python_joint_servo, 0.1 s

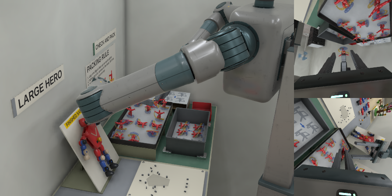R joints 86 46 -120 127 -137 28 -53, 489 -64 241, 21 62 -76, 32 69 65, 13. L joints 60 36 -83 90 -50 58 -76, 515 9 247, -35 -82 -45, 94 -32 -16, 62. Torso joints 912. Base. Camera -278 1175 907, 51 -75 -41, -82 -57 2
right.servo_j([1.495, 0.794, -2.096, 2.220, -2.389, 0.493, -0.921])
right.gripper.move(0.013)
left.servo_j([1.039, 0.636, -1.446, 1.566, -0.867, 1.004, -1.332])
left.gripper.move(0.062)
torso.move(0.912)
base.move(0.000, 0.000, 0.000)

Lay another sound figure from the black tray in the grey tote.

right.gripper.move(0.010)
left.servo_j([1.026, 0.610, -1.458, 1.572, -0.888, 0.969, -1.318])
